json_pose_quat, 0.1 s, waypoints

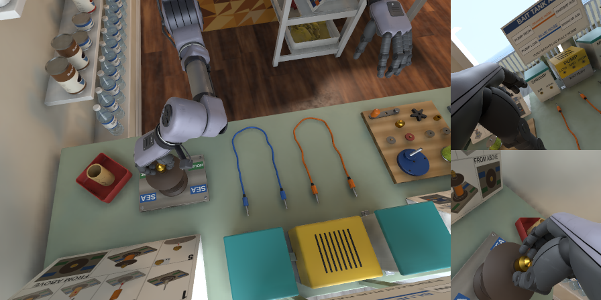R 522 -329 152, -1 1 -100, -2 -100 -1, 29, tips 15 25 124, 22 69 125, 5 69 125, -11 41 63, -27 38 58. L 395 265 267, 38 -9 -92, -92 -2 -38, 96, tips 15 12 123, 26 -105 124, 5 -106 125, -16 -106 122, -40 -102 103. Base. Camera 779 -176 740, -42 5 -91, 19 98 -4
{"right": {"position": [0.522, -0.329, 0.152], "rotation": [0.003, -1.000, 0.012, 0.004], "gripper": 0.029, "thumb": [0.015, 0.025, 0.124], "index": [0.022, 0.069, 0.125], "middle": [0.005, 0.069, 0.125], "ring": [-0.011, 0.041, 0.063], "little": [-0.027, 0.038, 0.058]}, "left": {"position": [0.395, 0.265, 0.267], "rotation": [0.104, -0.692, 0.694, -0.172], "gripper": 0.096, "thumb": [0.015, 0.012, 0.123], "index": [0.026, -0.105, 0.124], "middle": [0.005, -0.106, 0.125], "ring": [-0.016, -0.106, 0.122], "little": [-0.040, -0.102, 0.103]}, "base": [0.000, 0.000, 0.000]}

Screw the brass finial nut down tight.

{"right": {"position": [0.520, -0.329, 0.152], "rotation": [0.001, -0.992, -0.127, -0.001], "thumb": [0.013, 0.024, 0.124], "middle": [0.005, 0.069, 0.126], "ring": [-0.012, 0.041, 0.065]}, "left": {"position": [0.395, 0.264, 0.266], "rotation": [0.100, -0.691, 0.696, -0.167]}, "base": [0.000, 0.000, 0.001]}
